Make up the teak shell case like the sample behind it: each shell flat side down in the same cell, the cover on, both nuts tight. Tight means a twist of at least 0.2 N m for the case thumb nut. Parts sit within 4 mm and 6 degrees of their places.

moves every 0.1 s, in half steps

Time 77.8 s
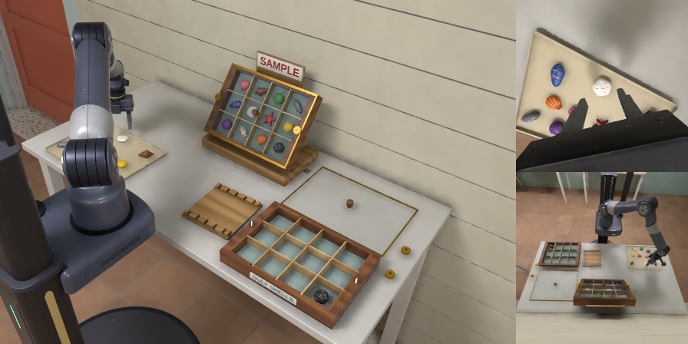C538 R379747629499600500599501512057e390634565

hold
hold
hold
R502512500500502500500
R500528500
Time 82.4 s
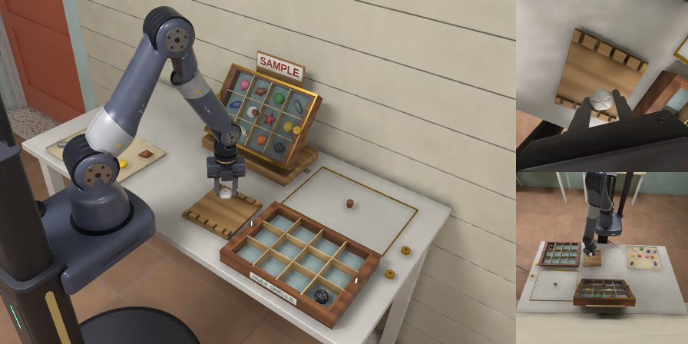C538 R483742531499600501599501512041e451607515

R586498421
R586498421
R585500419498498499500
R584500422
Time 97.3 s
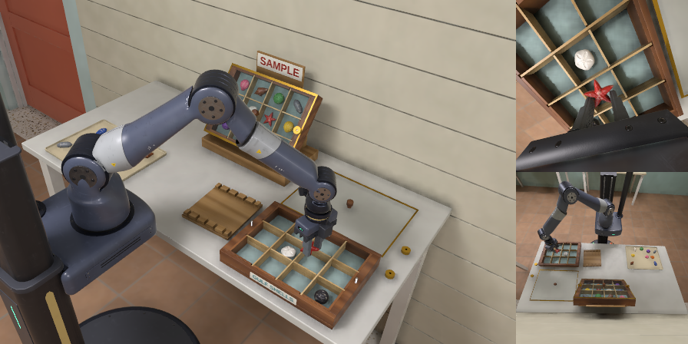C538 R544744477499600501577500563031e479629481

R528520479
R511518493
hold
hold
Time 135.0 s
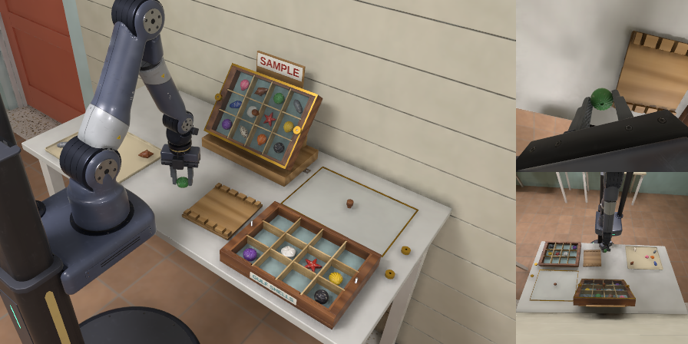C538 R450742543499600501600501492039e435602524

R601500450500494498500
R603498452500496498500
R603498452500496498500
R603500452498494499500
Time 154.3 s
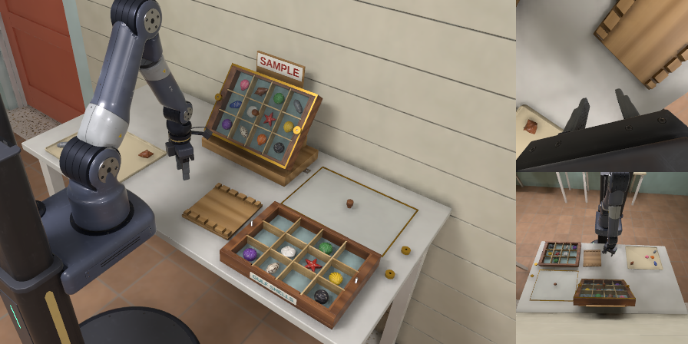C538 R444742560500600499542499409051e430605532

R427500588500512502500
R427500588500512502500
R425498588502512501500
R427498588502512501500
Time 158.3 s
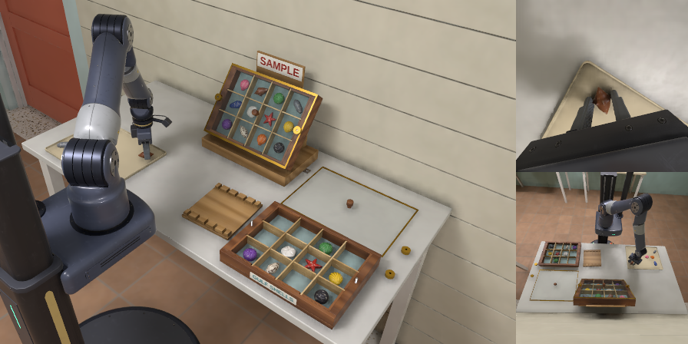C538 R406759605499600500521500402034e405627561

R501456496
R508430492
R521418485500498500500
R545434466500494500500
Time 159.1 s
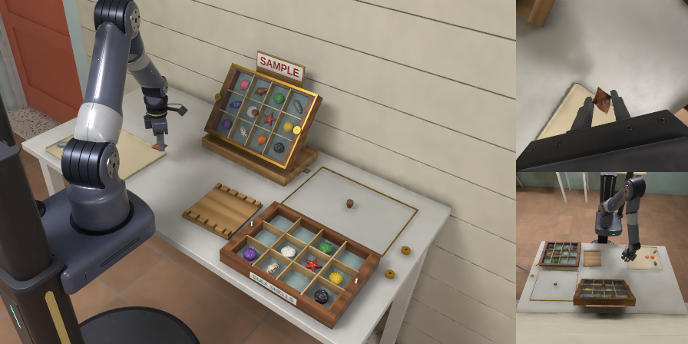C538 R425741591499600500530501405034e416611546

R592500430500486498500
R592498430500486498500
R592498430500486498500
R592498432500488498500
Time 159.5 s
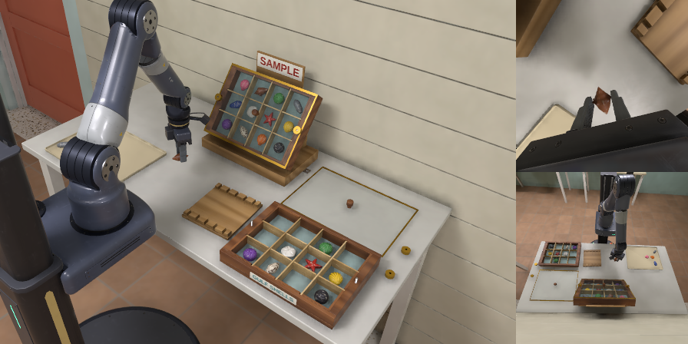C538 R444741576499600501540501408034e427608539

R592500432498488499500
R592500432500486500500
R592500432500486500500
R592498432500486498500
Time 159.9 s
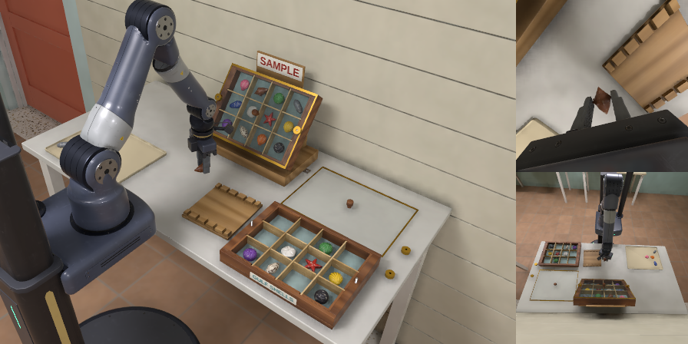C538 R464741562499600501549501413034e439608531

R592500432500486498500
R592500432500488498500
R592500432498488499500
R590498432498486499500
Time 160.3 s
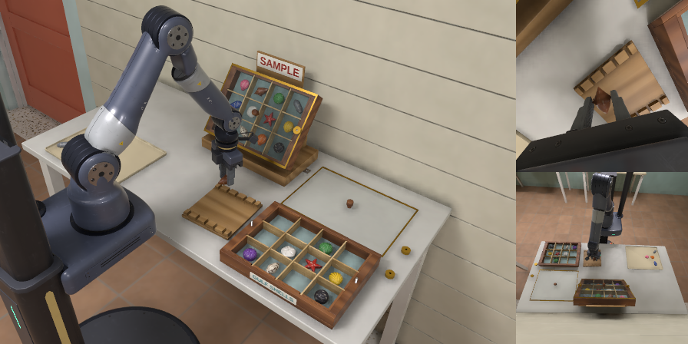C538 R484741548499600500557501418034e450609522

R592498432500486498500
R590500432500486498500
R590500432500486498500
R590498432500488498500
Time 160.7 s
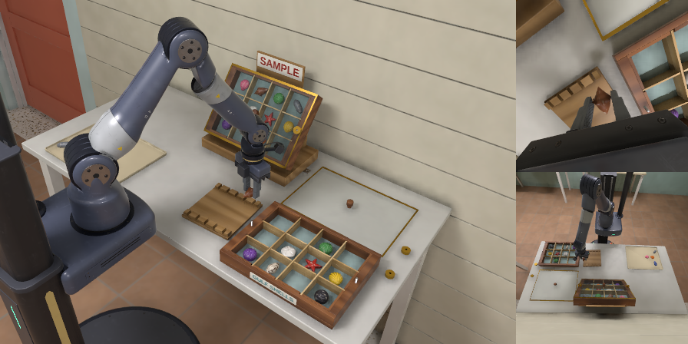C538 R503741533499600501566501425034e460613513

R590498432498488500500
R590498432498486500500
R590498432500486498500
R589498433500488498500
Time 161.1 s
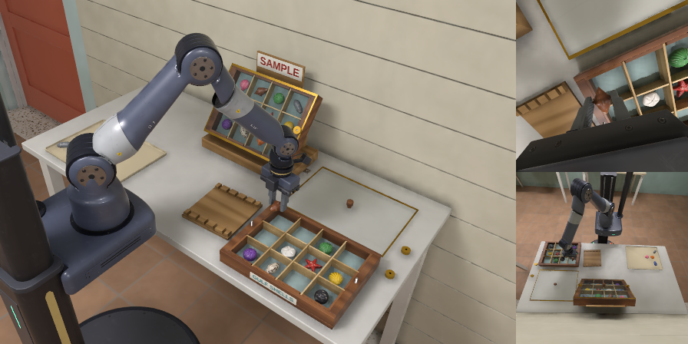C538 R523741518499600500573501432034e470619504

R585500436500488498500
R575508444500488498500
R557514457500490500500
R533520473
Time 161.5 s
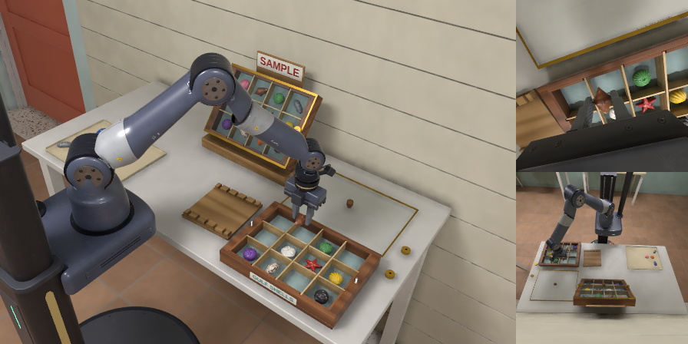C538 R539743507499600500579501438034e478627497

R512520489
R501512498500500498500
hold
hold
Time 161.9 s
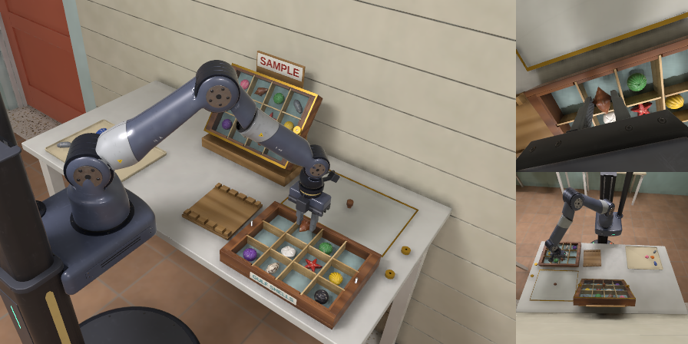C538 R541746505499600500579501439034e480630497

hold
hold
R496498501
R495498503
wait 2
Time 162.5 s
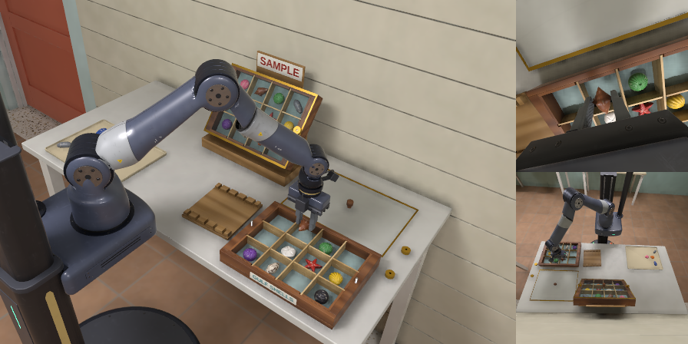C538 R541746506499600500579501439034e479630497

hold
R498510499
R498524499
R498538499
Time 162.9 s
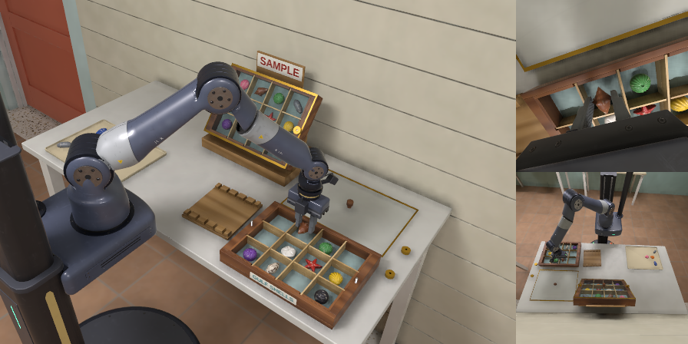C538 R541750505499600500579501439034e480631497

R498544500
R498538500
R498524500500500498510
R500510498500500498506
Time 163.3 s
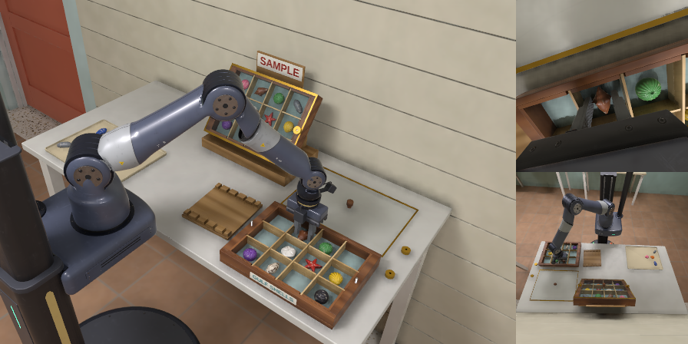C538 R540757506500600500579500439040e483636498

hold
hold
R498498500
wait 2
R498478499
R496456501
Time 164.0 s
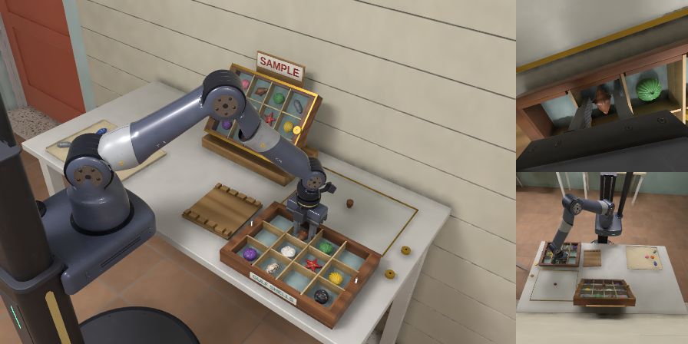C538 R540756505500600500579500439040e483635497

R489436507
R477432516500500500505
R453450534500498500500
R426476551
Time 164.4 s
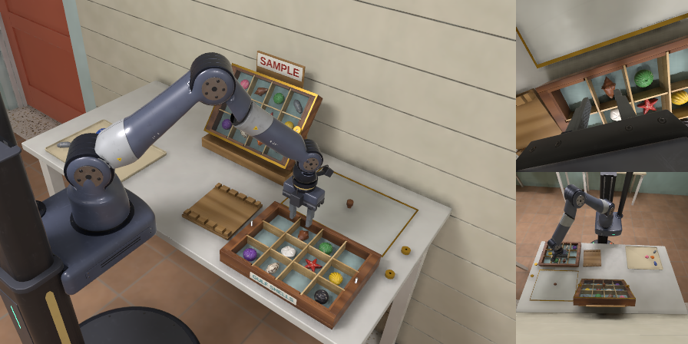C538 R535743509500600500579500439045e476625499

R412494563500498502500
R409498566500498502500
R409498566500496500500
R409498566
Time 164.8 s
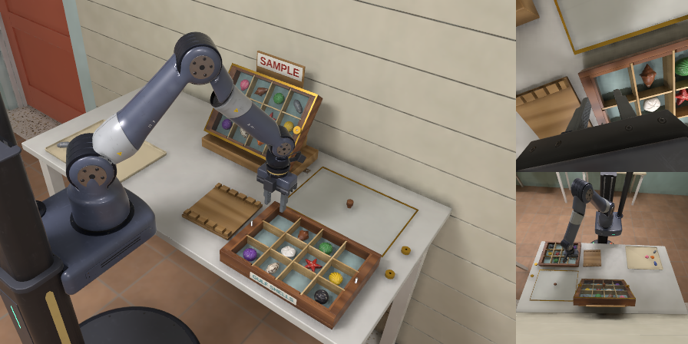C538 R516742523500600500580500441045e467617507

R409500566
R409500566500498502500
R409498566502496501500
R409498566
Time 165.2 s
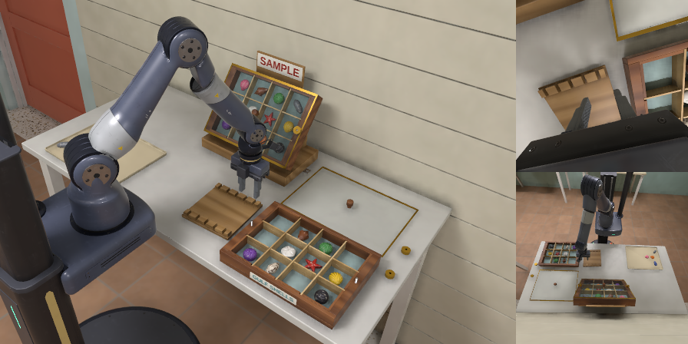C538 R497742538500600500582500442045e458612516

R407498566500496500500
R409500566
R409500566500498502500
R409500564502498501500
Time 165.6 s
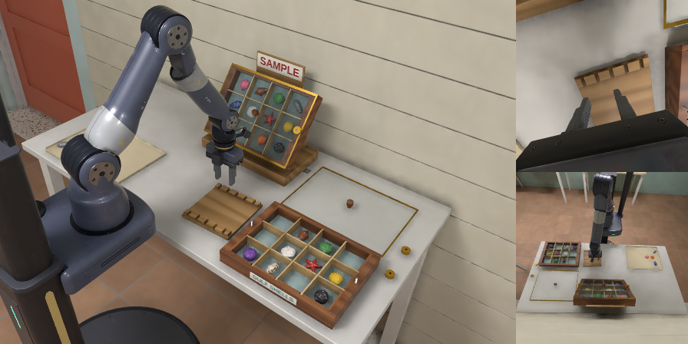C538 R477742552500600499583499444045e447609526

R409498566502496501500
R407498566
R409500566500498502500
R409500566500498502500
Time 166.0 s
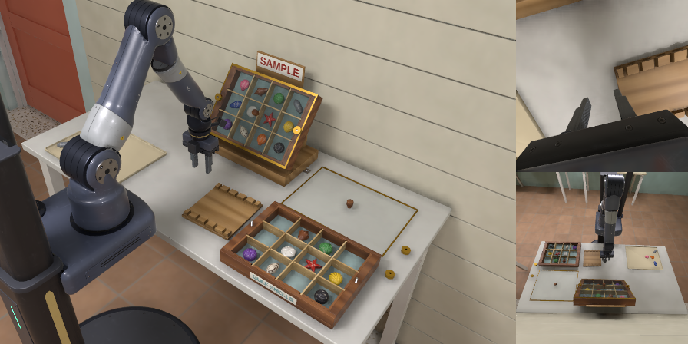C538 R458742566500600500584500445045e436608534

R409498566500496502500
R411498565
R409498566502498501500
R409500566
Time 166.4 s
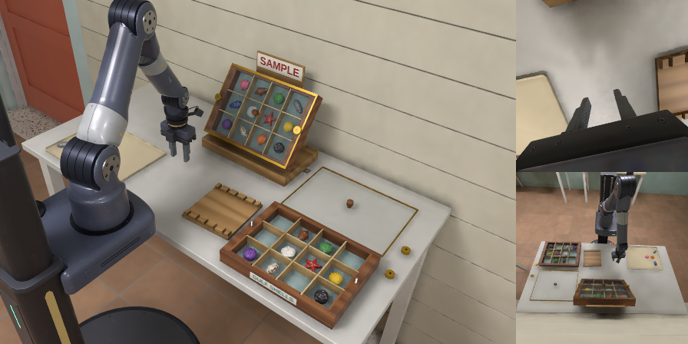C538 R438742581500600500585500447045e424610542

R411500565500496502500
R411500565
R409498564
R409498564502498500500
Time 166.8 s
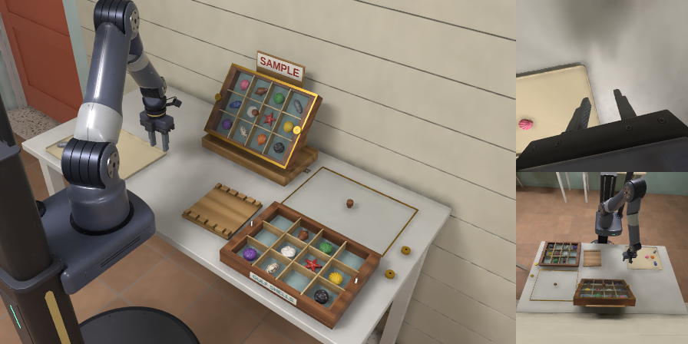C538 R421742593500600499586500449045e412613549

R411498565502496500500
R411498565500496502500
R409498564
R411498563500498502500
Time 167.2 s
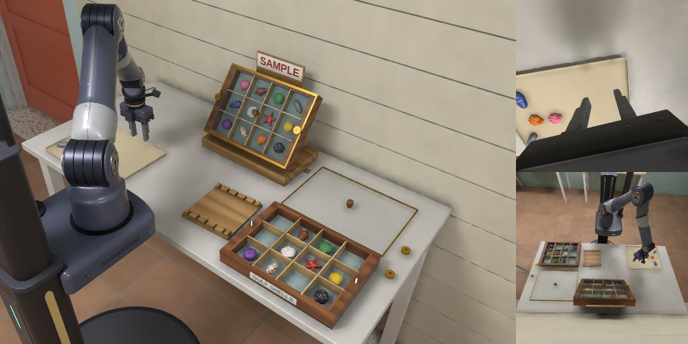C538 R399742610500600500587500451045e401619555

R411498563500496502500
R411498563
R409498564502498500500
R411498563502498500500
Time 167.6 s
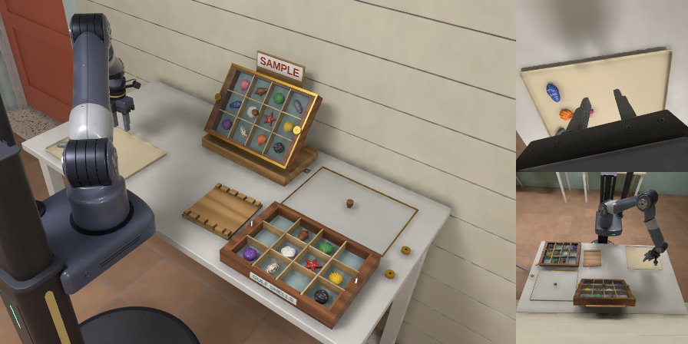C538 R379742624500600499588500452045e390628561

R412498563500496502500
R412500563
R423506554502498501500
R440512542502498500500
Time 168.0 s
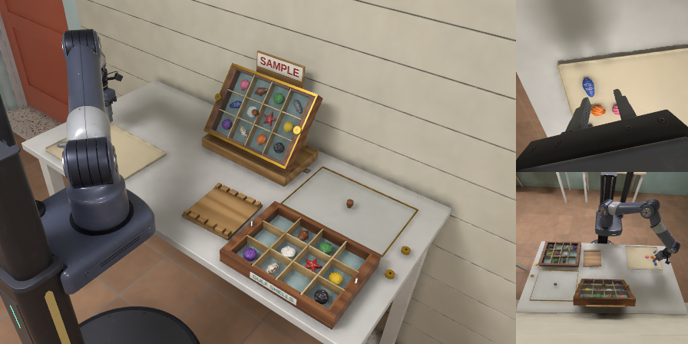C538 R361743637500600499589500454045e381642566

R465518525
R488520509
R498512500
hold
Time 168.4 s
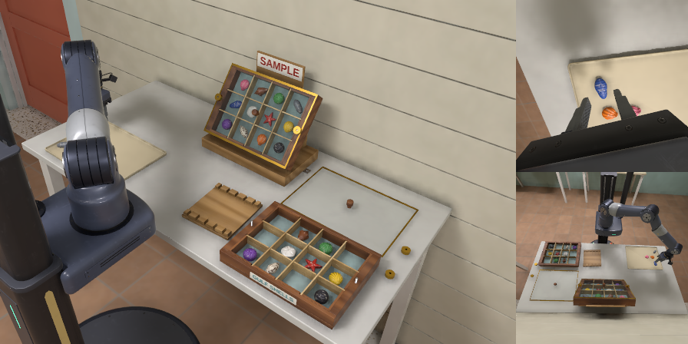C538 R356747641500600500589500455045e378650569

hold
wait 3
R503498497
hold
hold
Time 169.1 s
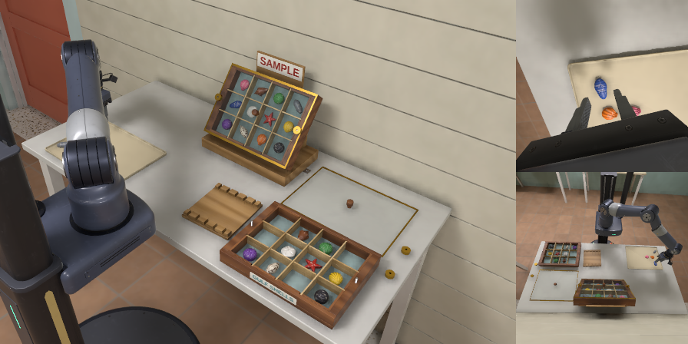C538 R357747641500600500589500455045e378649569

R501498498
hold
R501500498
R500512498
R500528498500502500500
R500544500500506502500
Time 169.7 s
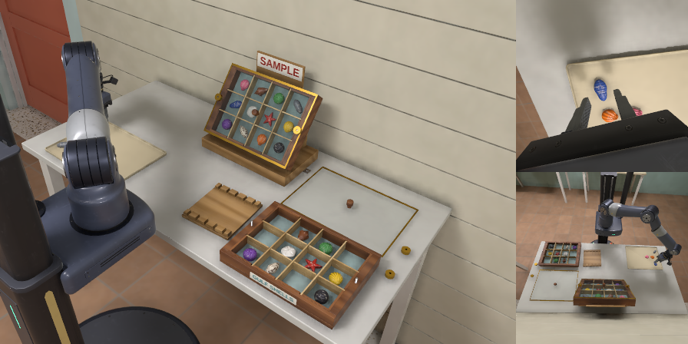C538 R357750641500600500589500454045e378651569

R498554500500506502500
R500544500500506500500
R500528498
hold
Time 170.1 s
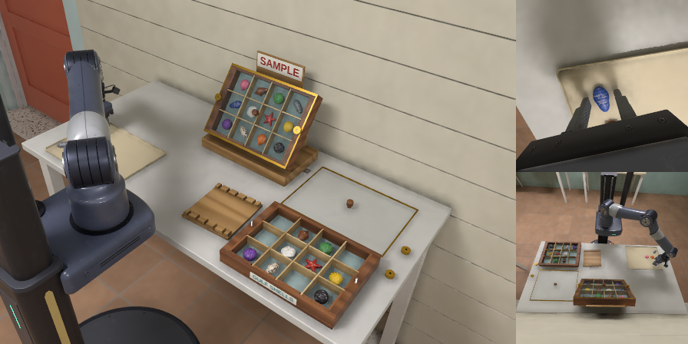C538 R356759641500600500587500451045e377658571

R501502498
hold
R501498498500500500479
hold
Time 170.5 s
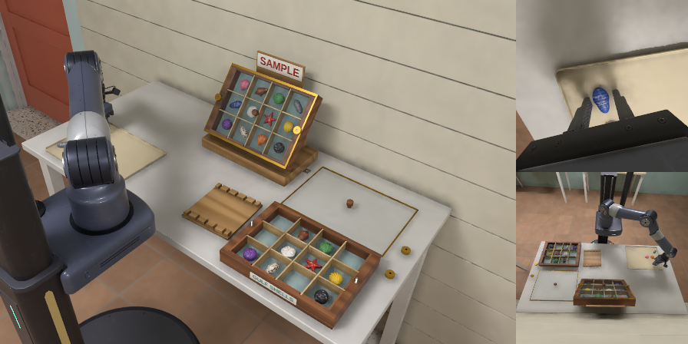C538 R356760641500600500587500451036e377658571

R500498498
hold
hold
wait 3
R501480498
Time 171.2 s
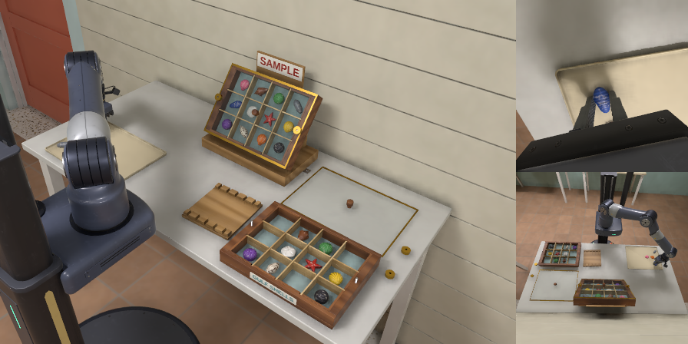C538 R356760641500600500587500451028e377658571

R501456496
R506428492
R517418484
R541432465
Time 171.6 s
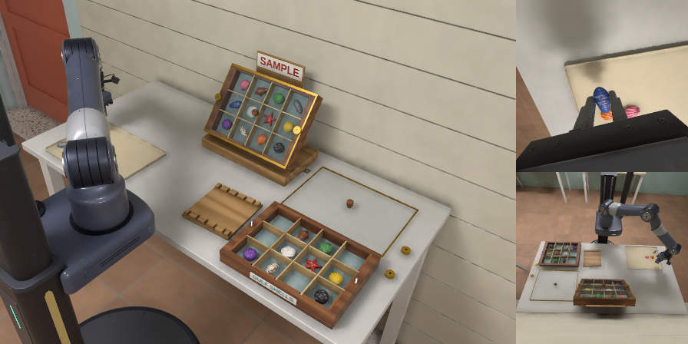C538 R359745639499600500587501451028e379648568

R561460446
R576482432
R581494427
R585498426
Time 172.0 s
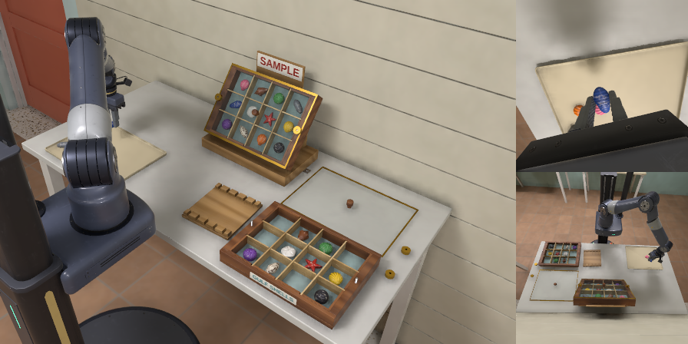C538 R375742625499600500587501451028e387630562

R585498426
R584498424
R584498424
R583498426
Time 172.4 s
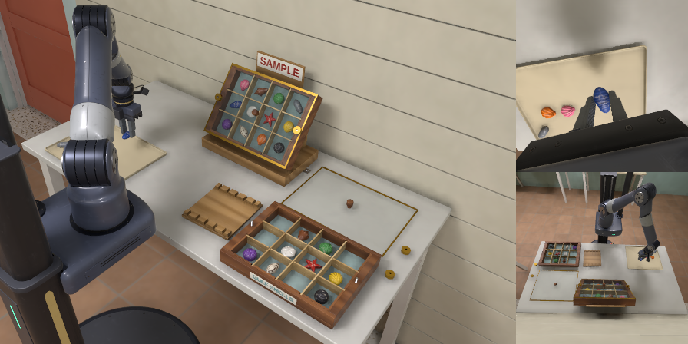C538 R393742609499600500587501451028e396619555

R582500424
R583500426
R585498426
R583498426
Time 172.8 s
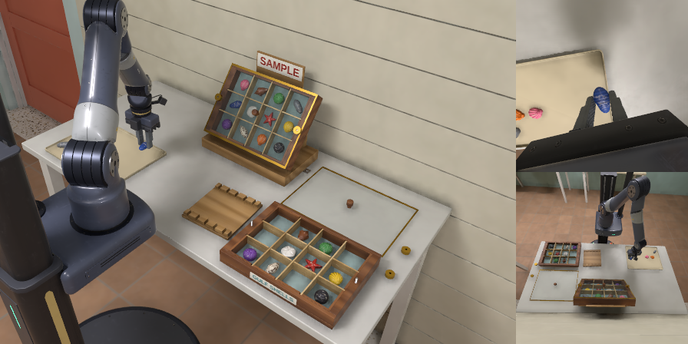C538 R411742593499600500587501451028e407612548

R583498426
R584500424
R584500424
R583498426
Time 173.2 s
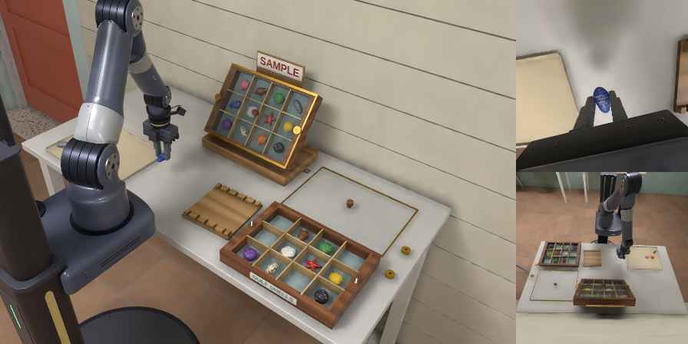C538 R429742577499600500587501451028e417608542

R585498426
R585498426
R584500424500500498500
R583500426
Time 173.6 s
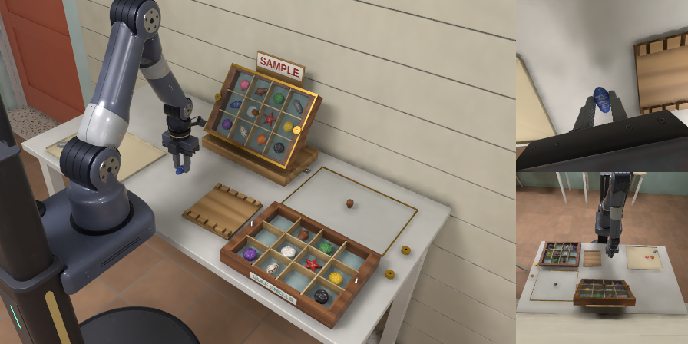C538 R446742561499600500587501451028e429605534

R583500426
R585498426
R584498424
R585500426
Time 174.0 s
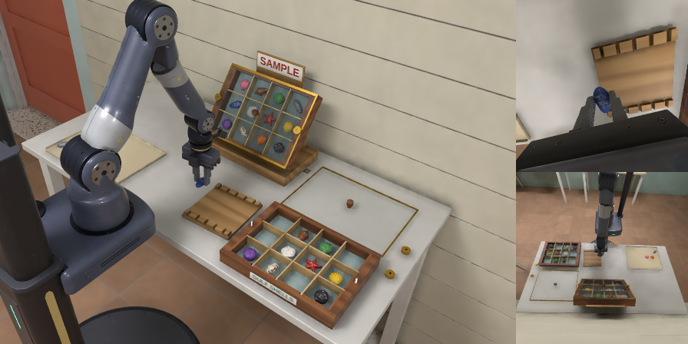C538 R464742545499600501587501451028e440605524

R585500426
R585500426
R585498426
R587498425
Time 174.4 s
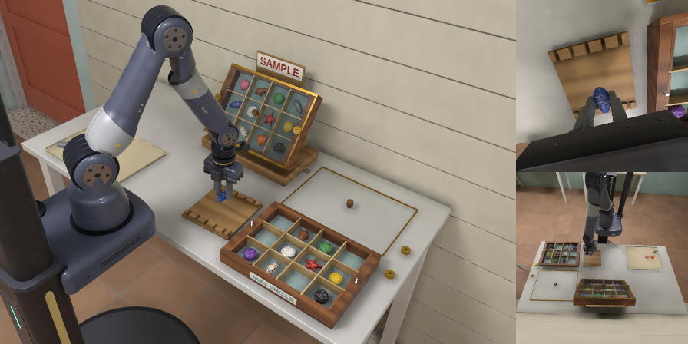C538 R482742529499600501587502451028e451606513

R585500426
R583500426
R585500428
R585500428
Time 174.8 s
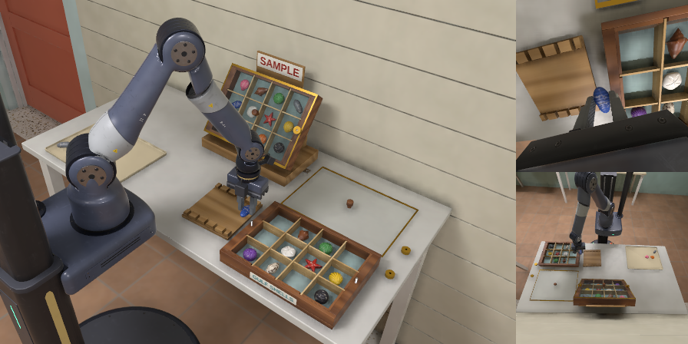C538 R500742513498600501587502451028e459609503

R581500429
R566508441
R549516455
R527520475
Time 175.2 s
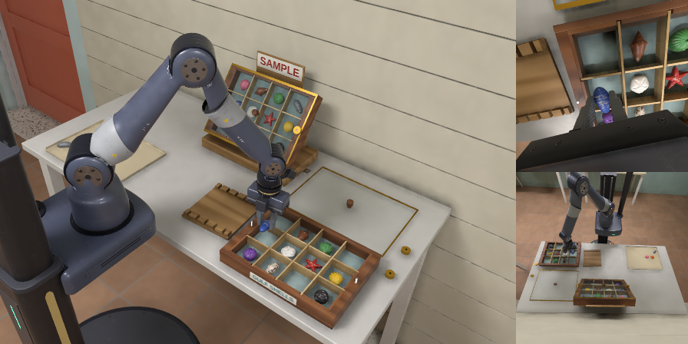C538 R513744502499600501587502451028e467614495

R510518491
R502510500500500498500
hold
hold
hold
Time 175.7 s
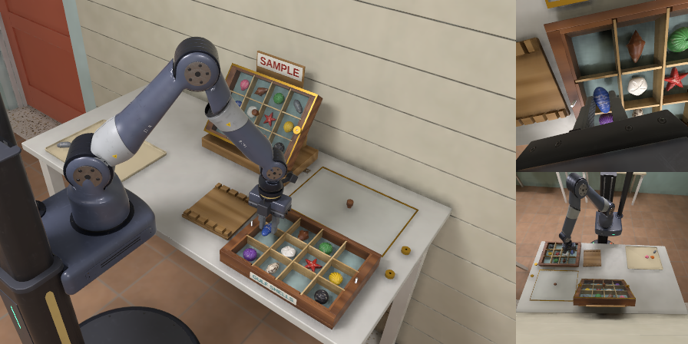C538 R514746501499600500587501451028e469616495

hold
hold
R496500501
hold
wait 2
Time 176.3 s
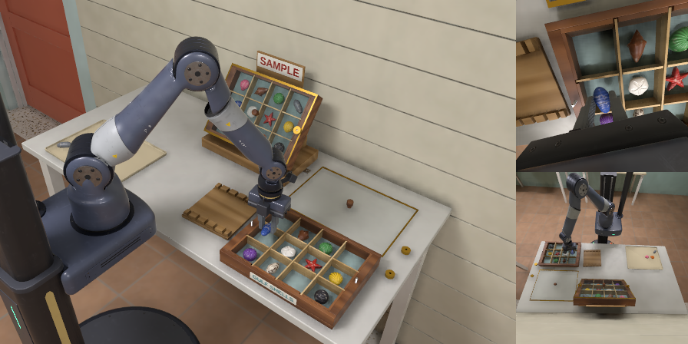C538 R513746501499600500587501451028e469616495

R498510500
R498524500
R498540500
R498546499500500498500
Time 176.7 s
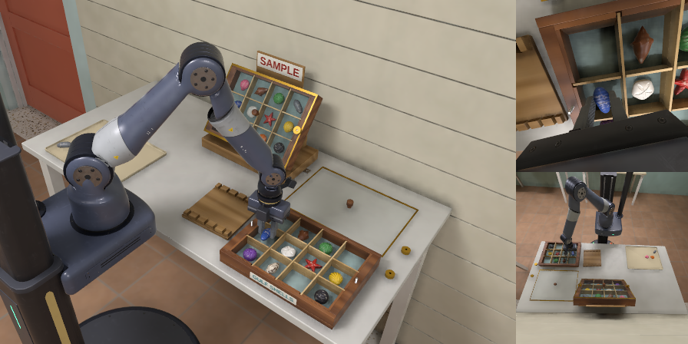C538 R513753501499600500587501451028e472619496

R498538499
R498524499500500500510
R500510500500500500506
hold
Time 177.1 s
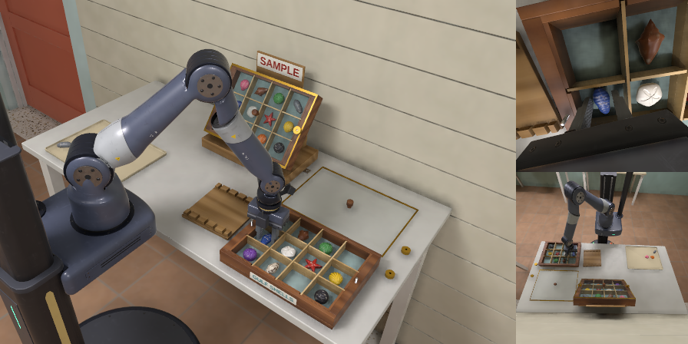C538 R513758501500600500587500451034e475623496

hold
hold
hold
R498478500
R496456501
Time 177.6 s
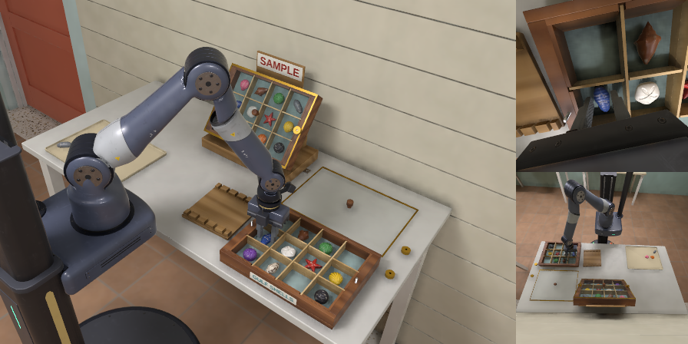C538 R513754501500600500587500451034e474622496

R489436505
R479430514500496500519
R455448534500490500500
R429476553500486500500
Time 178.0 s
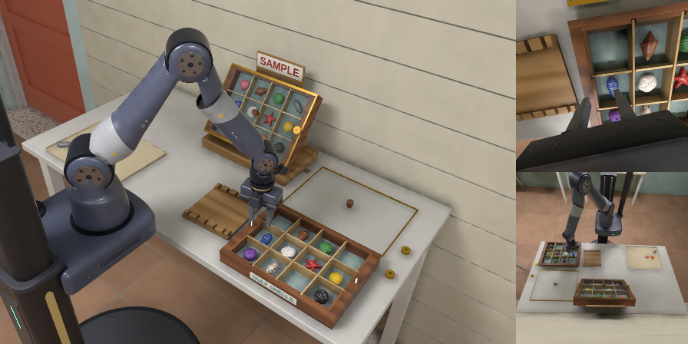C538 R506743507500600500589500455049e465612497

R414492562500484500500
R409498566500482500500
R408500568500482500500
R410500568500482502500
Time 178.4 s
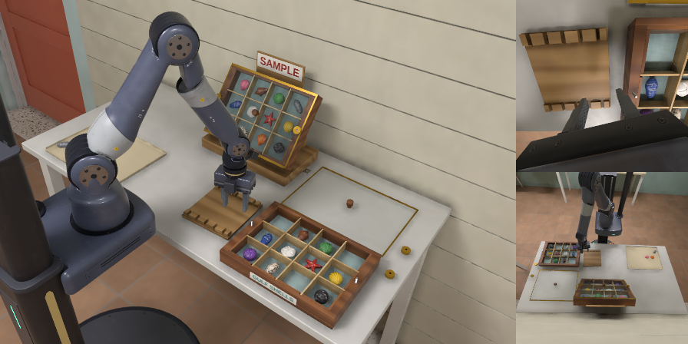C538 R486742521500600499594500467053e456607507

R408500568500482502500
R406500569500482502500
R408498568502482500500
R408500568502482501500
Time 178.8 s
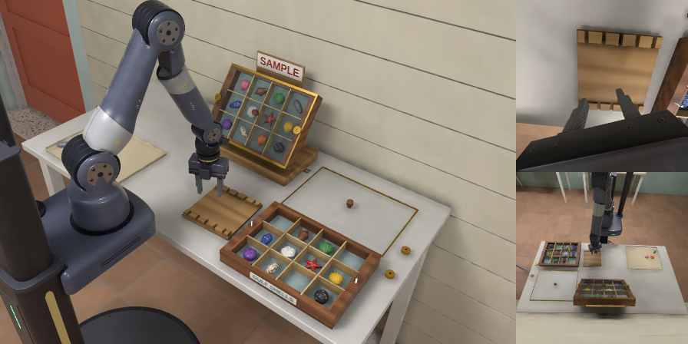C538 R467742536500600499598499480053e445604517

R407500566500482502500
R408500568500482502500
R408498570502482501500
R408500568502482501500
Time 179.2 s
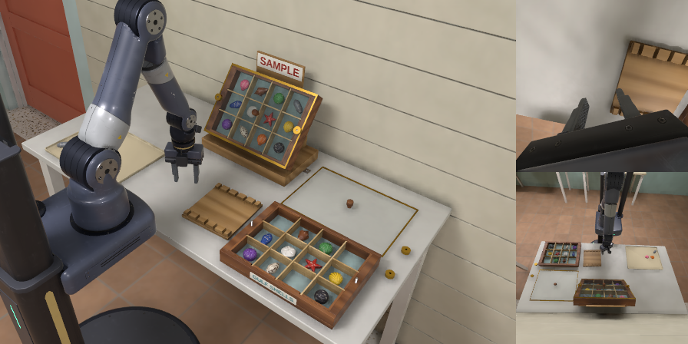C538 R447742550500600499600500493053e433603527

R408500568500482502500
R408500568500482502500
R408498568502482501500
R408498568502482501500
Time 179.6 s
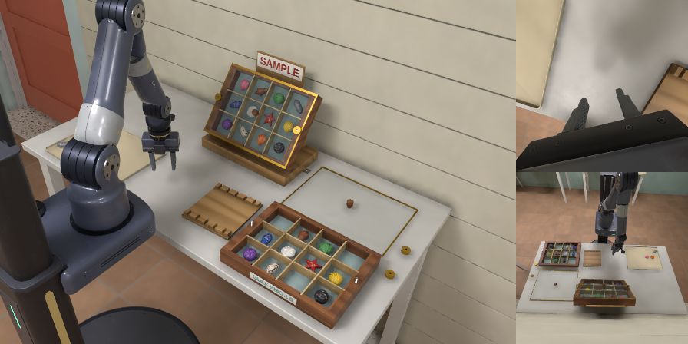C538 R427742565500600500600500507053e420604536

R410500568500482502500
R408500568500482502500
R408500568500482502500
R408498568500482502500
